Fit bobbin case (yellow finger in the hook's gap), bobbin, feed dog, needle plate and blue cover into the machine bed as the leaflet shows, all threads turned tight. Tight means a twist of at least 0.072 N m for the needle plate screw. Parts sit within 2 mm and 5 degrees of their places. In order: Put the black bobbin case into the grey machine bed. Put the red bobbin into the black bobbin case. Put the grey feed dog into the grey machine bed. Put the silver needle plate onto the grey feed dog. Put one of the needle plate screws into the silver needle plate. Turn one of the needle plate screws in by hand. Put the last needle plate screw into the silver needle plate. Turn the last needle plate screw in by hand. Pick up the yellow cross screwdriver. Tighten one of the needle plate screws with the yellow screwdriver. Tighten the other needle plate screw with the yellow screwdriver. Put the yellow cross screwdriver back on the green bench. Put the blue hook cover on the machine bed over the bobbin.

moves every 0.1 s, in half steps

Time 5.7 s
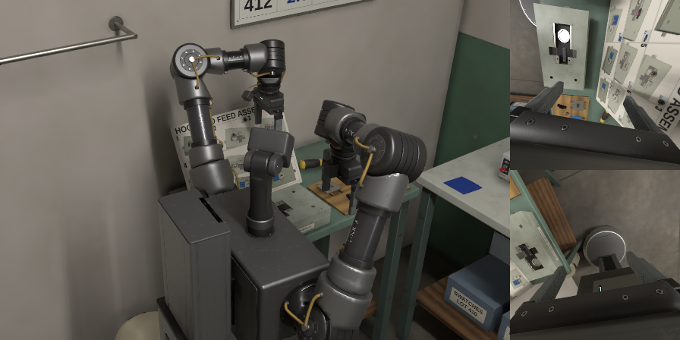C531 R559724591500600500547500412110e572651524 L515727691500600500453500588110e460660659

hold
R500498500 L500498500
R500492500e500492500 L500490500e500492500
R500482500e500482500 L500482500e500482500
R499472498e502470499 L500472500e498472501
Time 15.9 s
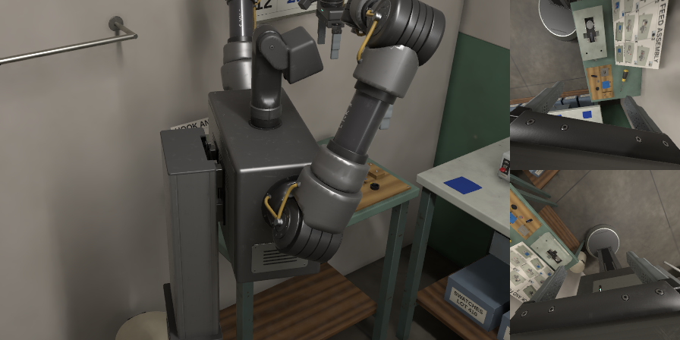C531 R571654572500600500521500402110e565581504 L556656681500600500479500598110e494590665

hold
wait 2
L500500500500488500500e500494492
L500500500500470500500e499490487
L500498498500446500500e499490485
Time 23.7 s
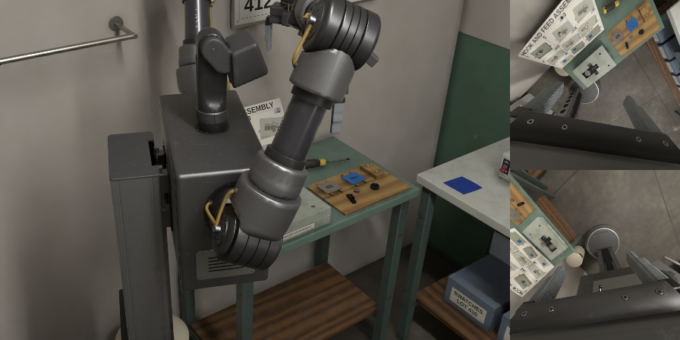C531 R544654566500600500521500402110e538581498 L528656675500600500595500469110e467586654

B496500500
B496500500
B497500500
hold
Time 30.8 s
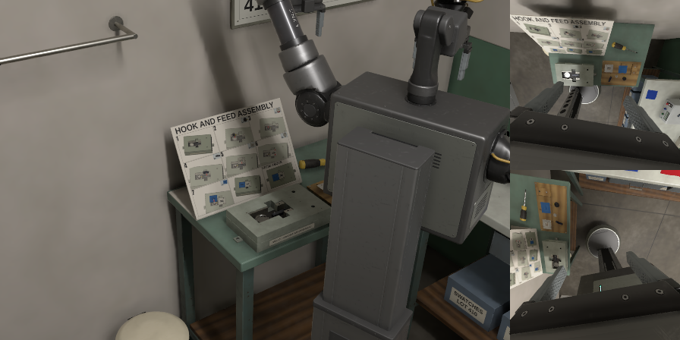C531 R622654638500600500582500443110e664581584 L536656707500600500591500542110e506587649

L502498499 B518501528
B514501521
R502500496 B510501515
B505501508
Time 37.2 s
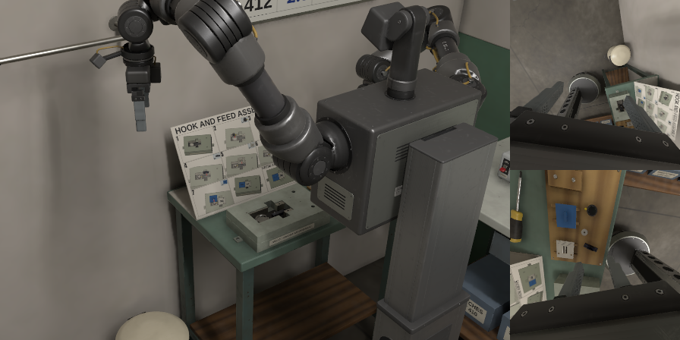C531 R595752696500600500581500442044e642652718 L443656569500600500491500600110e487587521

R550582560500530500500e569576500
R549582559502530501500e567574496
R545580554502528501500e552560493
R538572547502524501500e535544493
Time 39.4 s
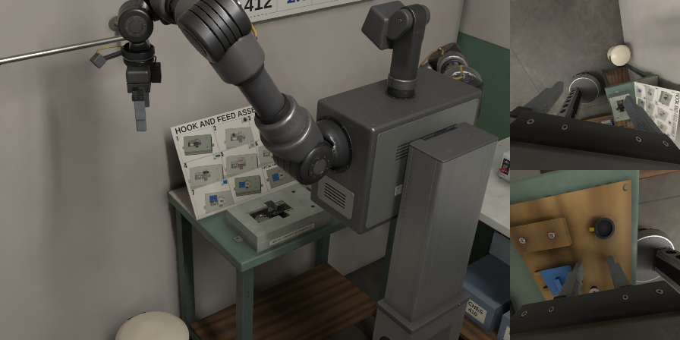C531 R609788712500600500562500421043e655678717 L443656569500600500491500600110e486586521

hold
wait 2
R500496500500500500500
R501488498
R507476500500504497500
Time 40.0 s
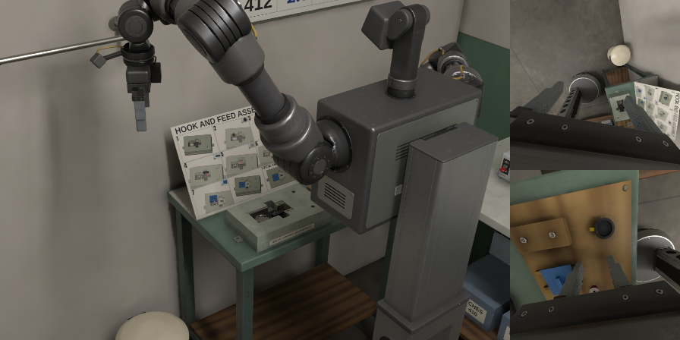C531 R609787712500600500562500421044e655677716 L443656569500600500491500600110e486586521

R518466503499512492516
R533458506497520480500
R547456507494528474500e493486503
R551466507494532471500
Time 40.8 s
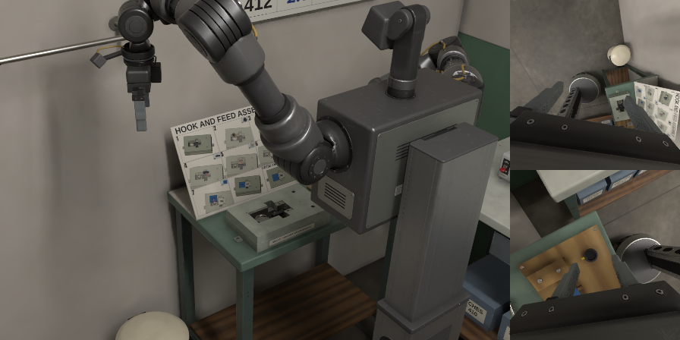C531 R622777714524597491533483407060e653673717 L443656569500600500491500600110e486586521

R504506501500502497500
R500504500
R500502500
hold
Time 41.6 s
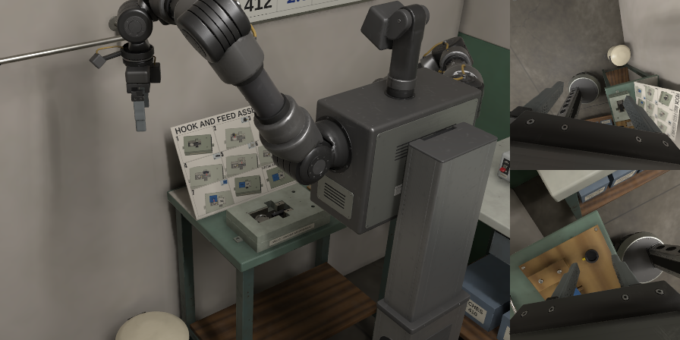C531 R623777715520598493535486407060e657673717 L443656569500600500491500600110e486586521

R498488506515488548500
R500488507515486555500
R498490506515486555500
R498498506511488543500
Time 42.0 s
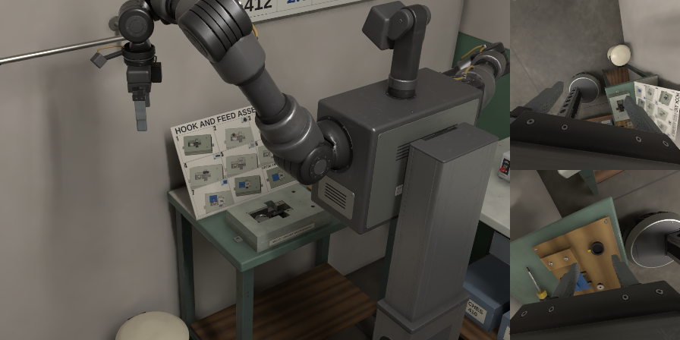C531 R622775716482598504544512411060e683673707 L443656569500600500491500600110e486586521

R497502505507492527500
R496506502505496513500
R499508502
hold
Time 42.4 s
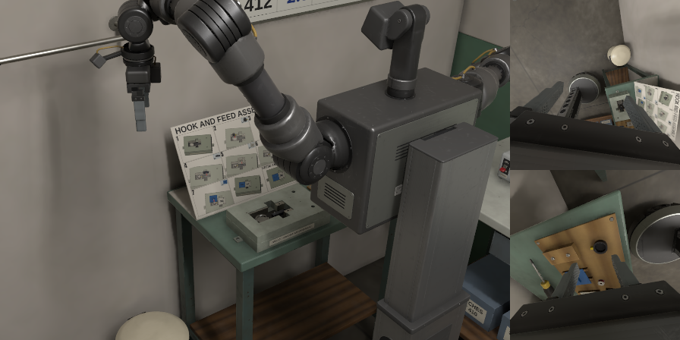C531 R622777716474596507546518413060e690674702 L443656569500600500491500600110e486586521

hold
hold
R501508498500502500488
R501518498501502498500
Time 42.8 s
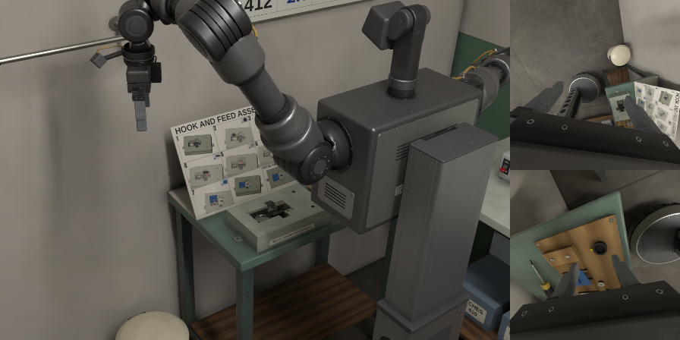C531 R622778716474596507545519413060e690674702 L443656569500600500491500600110e486586521

R501532498504502498500
R501540498505500496500
R501538498504500498500
R503528500503500500500
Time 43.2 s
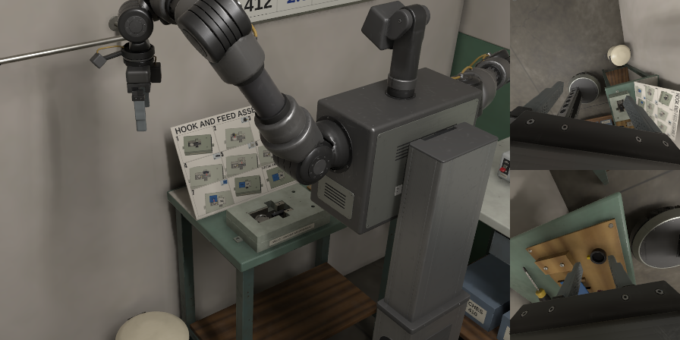C531 R622785716476597510545520413048e687677703 L443656569500600500491500600110e486586521

R501520498
R501512498
hold
hold
hold
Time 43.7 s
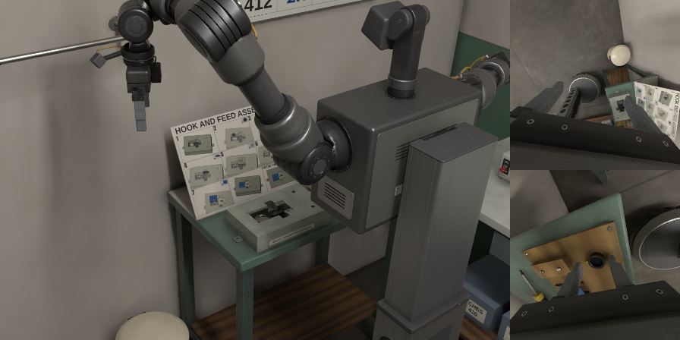C531 R623787716476596510545520413048e687679704 L443656569500600500491500600110e486586521

R500500500500500500497
hold
R500500500500500500497
hold
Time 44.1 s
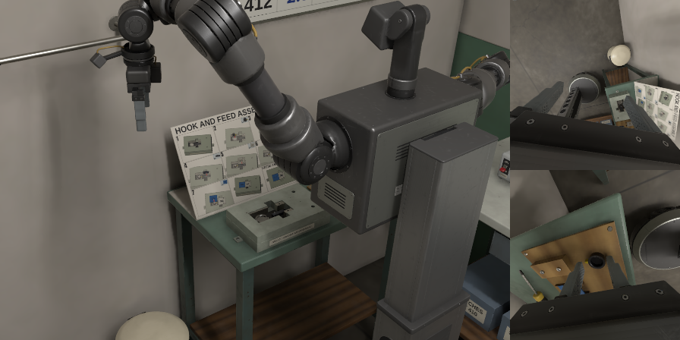C531 R623787716476596510545520413042e687679704 L443656569500600500491500600110e486586521

R500500500500500500497
hold
R500500500500500500497
hold
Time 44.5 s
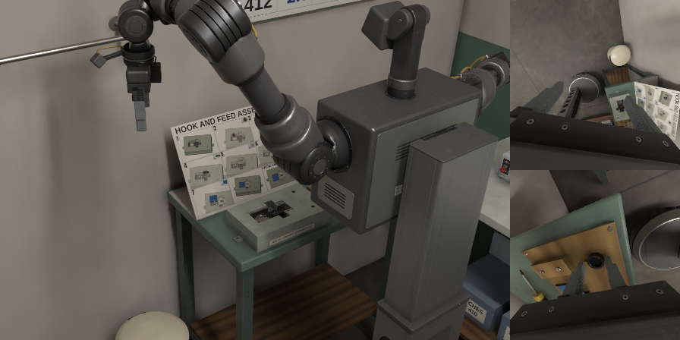C531 R623787716476596510545520413036e687679704 L443656569500600500491500600110e486586521

R500500500500500500497
hold
R500500500500500500497
hold
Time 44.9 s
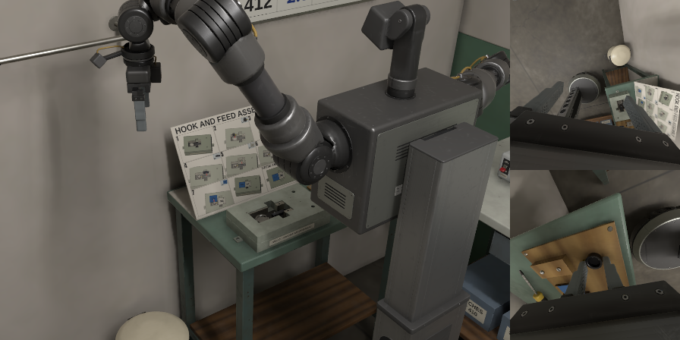C531 R623787716476596510545520413030e687679704 L443656569500600500491500600110e486586521

R500498500500500500497
hold
R500500500500500500497
hold
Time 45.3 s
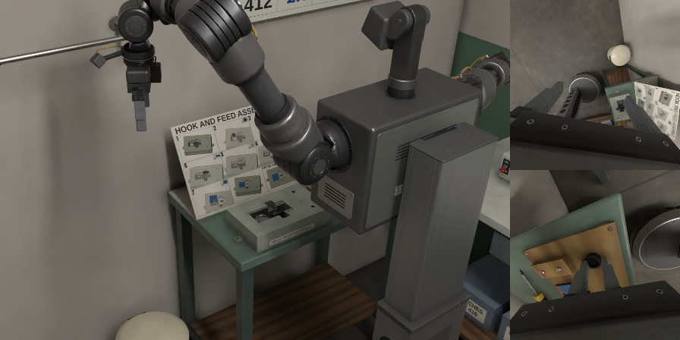C531 R623787716476596510545520413024e687679704 L443656569500600500491500600110e486586521

R500500500500500500497
hold
R500500500500500500497
hold
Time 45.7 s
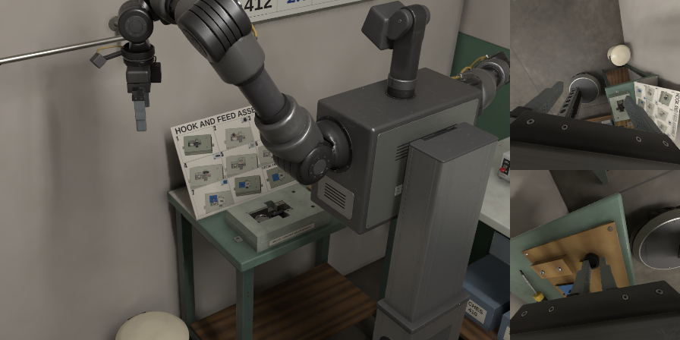C531 R623787716476596510545520413018e687679704 L443656569500600500491500600110e486586521

R500500500500500500497
hold
R500500500500500500497
hold
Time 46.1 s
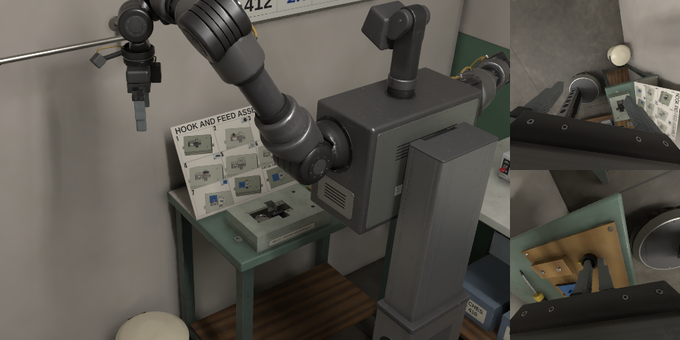C531 R623787716476596510545520413012e686679704 L443656569500600500491500600110e486586521

R500500500500500500497
hold
R500498500500500500497
hold
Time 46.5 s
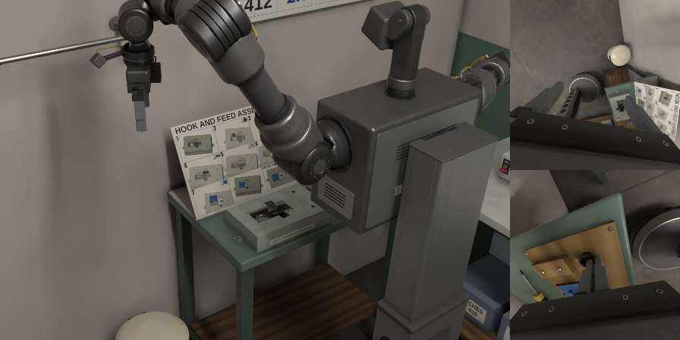C531 R623787716476596510545520413003e687679704 L443656569500600500491500600110e486586521

R500500500
hold
hold
hold
R500500500500500500540
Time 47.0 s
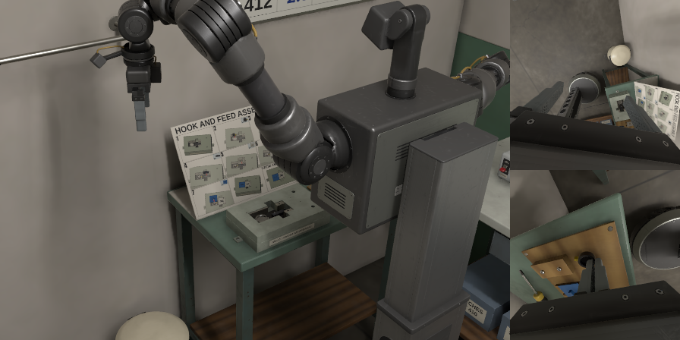C531 R623787716476596510545520413003e687679704 L443656569500600500491500600110e486586521

R500500500500500500540
R500500500500500500540
R500500500500500500540
R500500500500500500527
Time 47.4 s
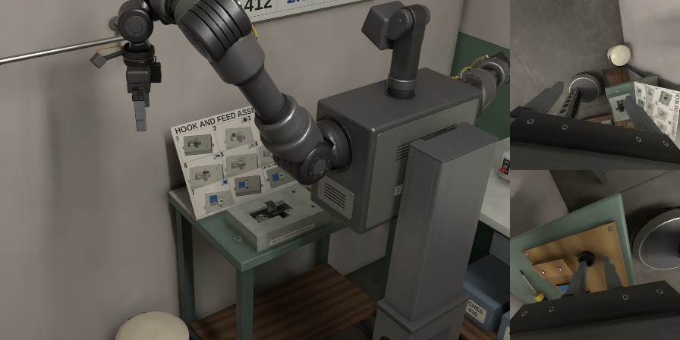C531 R623787716476596510545520413036e687679704 L443656569500600500491500600110e486586521

hold
hold
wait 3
R500494500
R500484500
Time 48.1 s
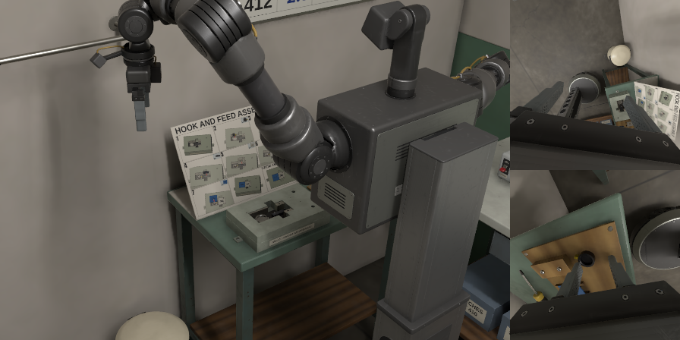C531 R623787716476596510545520413048e687679704 L443656569500600500491500600110e486586521

R500470500
R500460497501500498512
R498458499
R500464500500500500500
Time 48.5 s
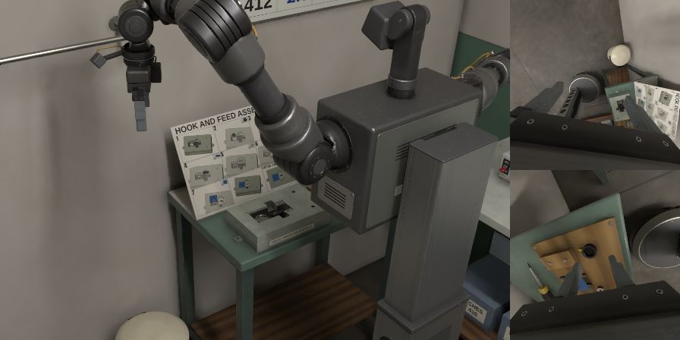C531 R622781716476596510545521413050e689676702 L443656569500600500491500600110e486586521

R500478500
R500492500
R499502502
R500506500
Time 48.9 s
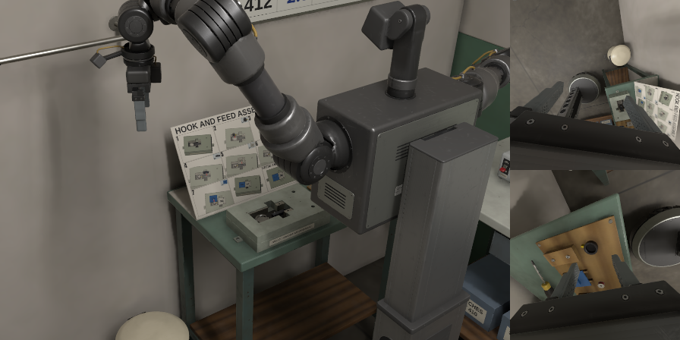C531 R623777716476596510545521413060e690675702 L443656569500600500491500600110e486586521

hold
R500502500
hold
hold
R500500500498504496500
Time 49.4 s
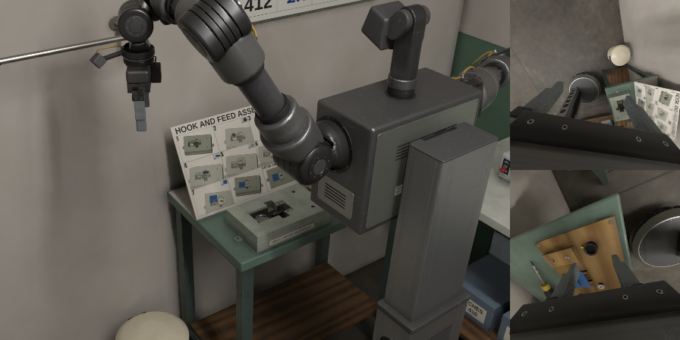C531 R623778716476597510545520413060e690675702 L443656569500600500491500600110e486586521

R500498500495510489492e470490521
R499496504492518477500
R499494504488526469500
R499494504482536460500
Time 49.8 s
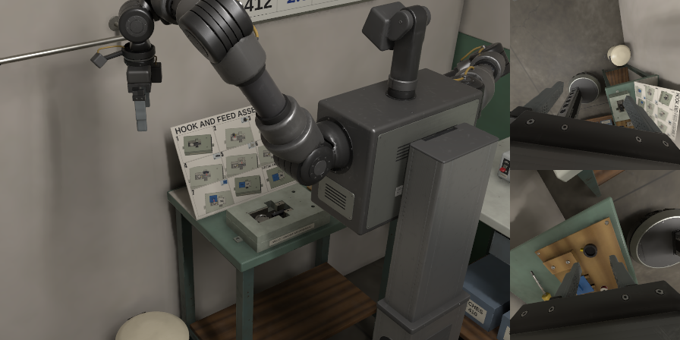C531 R623777716487599508539512409052e680673708 L443656569500600500491500600110e487587521

R499494504478540455500
R499496504479536458500
R499498502483530466500
R500504500487520476500
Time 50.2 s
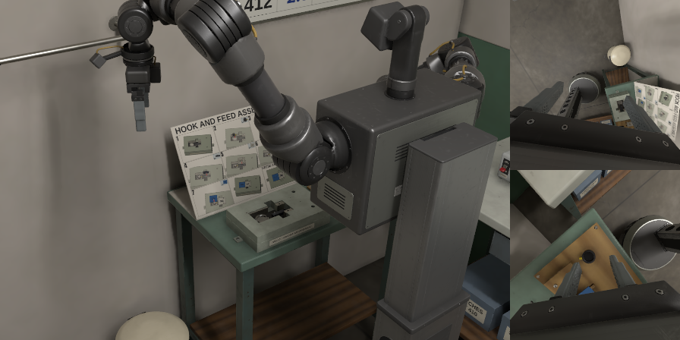C531 R622777717515599493515491402052e659673716 L443656569500600500491500600110e487587521

R500510500492512487500
R501510498
R503508500
hold
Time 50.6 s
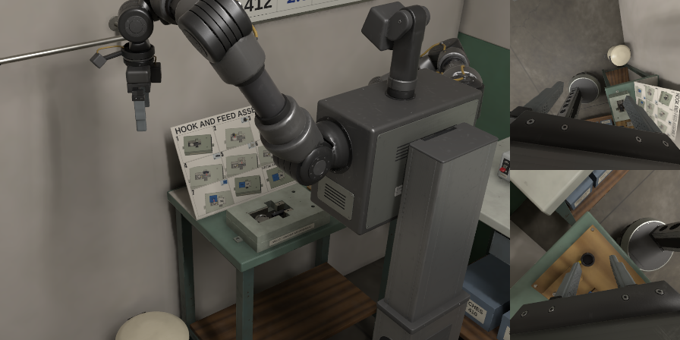C531 R622778717522597487506486401052e654674717 L443656569500600500491500600110e487587521

R500502500498500499500
hold
hold
hold
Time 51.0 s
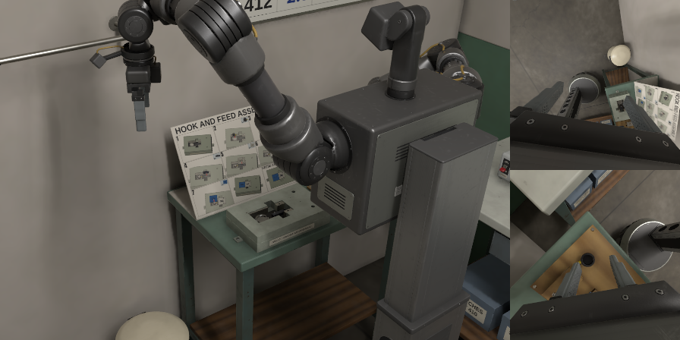C531 R622779717523596487506485401052e653675717 L443656569500600500491500600110e487587521

hold
R500498503505500506500
R501498506511498515491
R501494508519498528500
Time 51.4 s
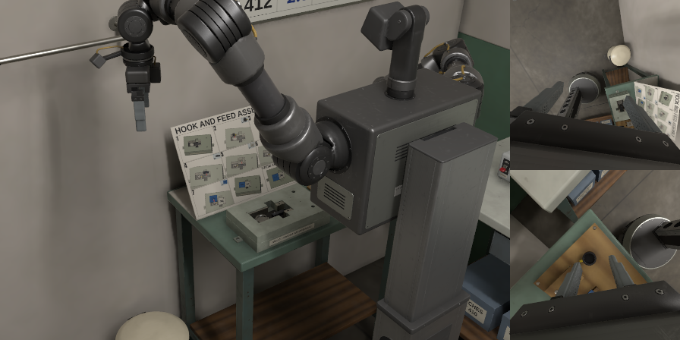C531 R622778718516598492508490401044e657674716 L443656569500600500491500600110e487587521

R502492511525498537500
R503492512527498541500
R503496512527498541500
R501502508521498532500
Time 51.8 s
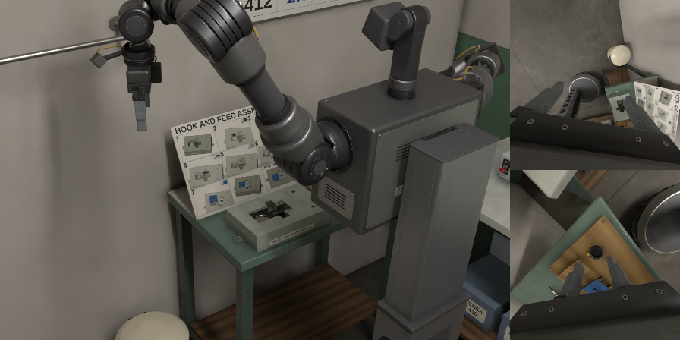C531 R623777720489599510509511401043e679674709 L443656569500600500491500600110e487587521

R501506506513498519500
R499508504507498510500
R499508502
hold
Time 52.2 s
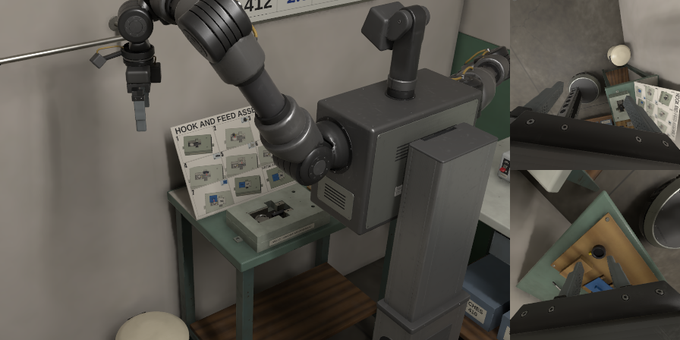C531 R623779721483597514509516402043e686675705 L443656569500600500491500600110e487587521

hold
hold
R500508500498500499500
R497520500498498496500
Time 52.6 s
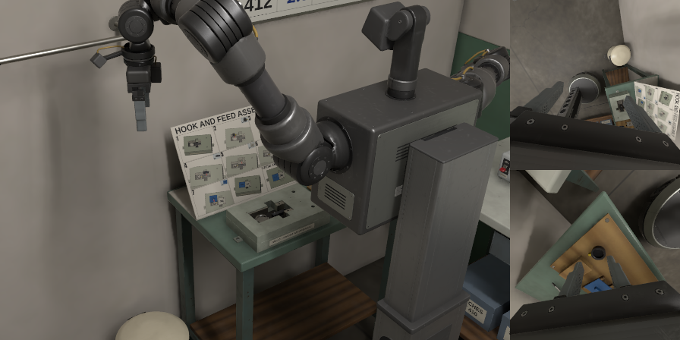C531 R623779721483598514509516402043e685676705 L443656569500600500491500600110e487587521

R497532500496496492500
R496538502497496490500
R499536502499496492500
R498530499499498494500
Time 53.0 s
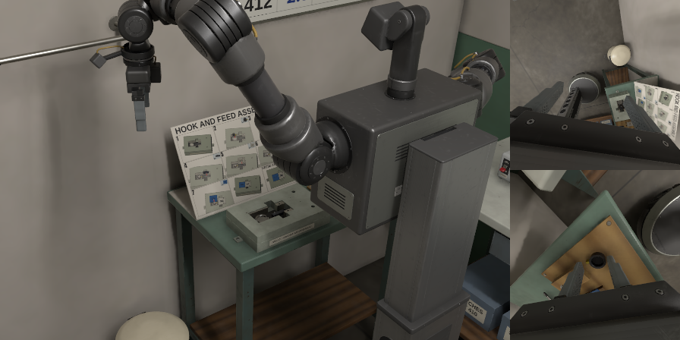C531 R622786721488599511513513402043e679679708 L443656570500600500491500600110e487587521

R498518499
R500510500
hold
hold
hold
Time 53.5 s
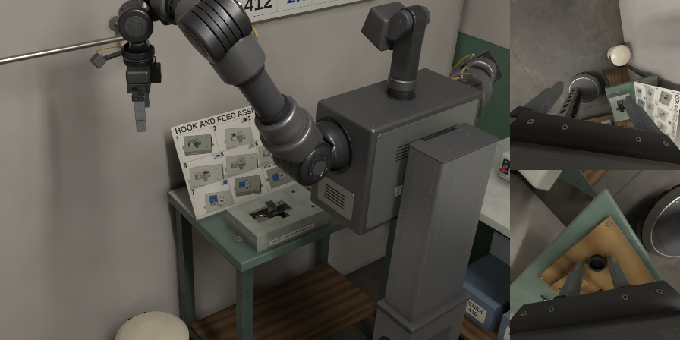C531 R622789721489599511513513402043e677680708 L443656569500600500491500600110e487587521

R500502500500500500497
hold
R502502501500500500497
Re496496502
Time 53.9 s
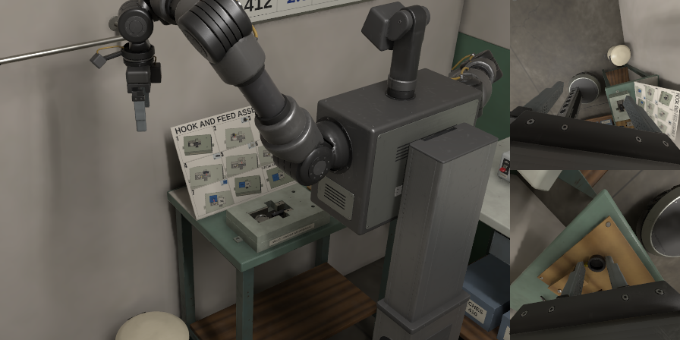C531 R622789721489599511513512402038e677680709 L443656569500600500491500600110e487587521

R500502500500500500497
hold
R500502500
R500502500502500501497
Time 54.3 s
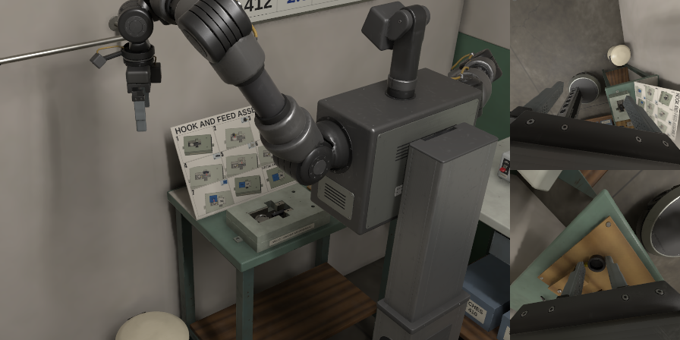C531 R622789721489599511513512402038e677680709 L443656569500600500491500600110e486586521

hold
hold
R500496500
R500488500
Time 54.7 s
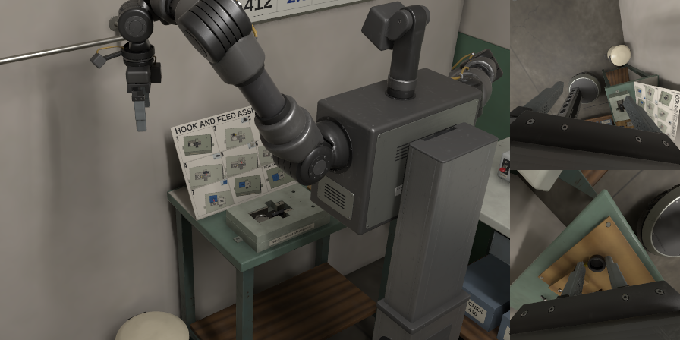C531 R622789721489599511513513402038e677680709 L443656569500600500491500600110e486587521

R497472500500500500500
R495460497
R479454488498506499500
R465458477498510499500
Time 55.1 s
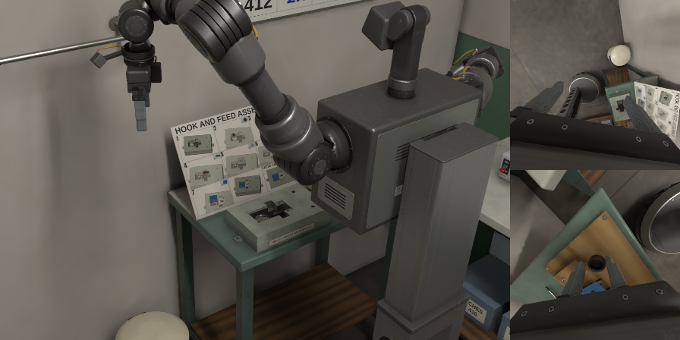C531 R620781720489599511510512401038e678676709 L443656569500600500491500600110e486586521

R441466465498516499500
R425476454497522498500e420494533
R411484446497526498500
R407488441498526496500
